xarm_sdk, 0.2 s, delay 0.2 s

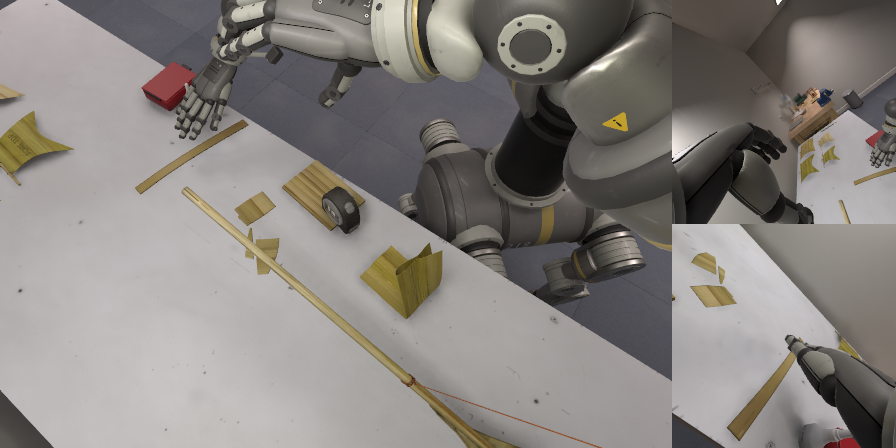R 700 -73 793, 4 -4 -100, 74 67 1, 25, tips 46 87 64, 22 120 83, 4 129 85, -15 122 82, -33 101 74. L 572 272 1206, 37 -26 -89, -74 50 -45, 66, tips 12 0 104, 18 -79 105, 4 -78 106, -11 -79 102, -23 -80 90. Camera 578 566 1466, -8 -48 -87, -99 14 1
right.set_servo_cartesian([700.5, -73.3, 793.0, 179.7, 3.0, 131.9])
right.set_gripper_position(261)
right.move_thumb(46.5, 86.9, 63.5)
right.move_index(22.3, 119.8, 82.7)
right.move_middle(3.7, 128.7, 85.4)
right.move_ring(-14.8, 121.8, 81.8)
right.move_little(-33.3, 101.3, 74.1)
left.set_servo_cartesian([571.5, 272.4, 1206.2, -153.1, -0.3, -124.0])
left.set_gripper_position(696)
left.move_thumb(12.2, 0.2, 104.3)
left.move_index(17.7, -78.7, 105.4)
left.move_middle(3.6, -78.1, 105.5)
left.move_ring(-10.7, -78.6, 102.0)
left.move_little(-23.1, -80.1, 89.8)

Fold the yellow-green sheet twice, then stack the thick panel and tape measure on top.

right.set_servo_cartesian([699.4, -44.7, 770.5, 179.7, 2.3, 117.0])
right.set_gripper_position(272)
right.move_thumb(46.8, 86.9, 62.3)
right.move_index(22.3, 121.7, 80.6)
right.move_middle(3.7, 128.8, 85.3)
right.move_ring(-14.7, 122.0, 81.6)
right.move_little(-33.3, 103.3, 71.1)
left.set_servo_cartesian([571.6, 272.2, 1206.1, -153.1, -0.3, -124.0])
left.set_gripper_position(697)
left.move_index(17.7, -78.9, 105.4)
left.move_middle(3.7, -78.3, 105.5)
left.move_ring(-10.7, -78.7, 102.0)
left.move_little(-22.9, -80.0, 89.6)
